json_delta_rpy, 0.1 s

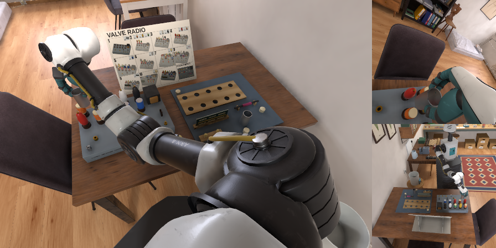R 655 -168 225, -1 0 -100, 88 47 -1, 33, tips 15 22 124, 24 70 125, 6 70 125, -10 42 56, -22 41 51. Base. Head -49 53. Camera 57 -59 698, 37 -46 -81, -75 -66 2

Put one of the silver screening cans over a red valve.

{"arm": {"position": {"x": 2.3, "y": 8.7, "z": -8.5}, "rotation": {"roll": 0.0, "pitch": 0.0, "yaw": 1.6}, "grip": 0.19}}
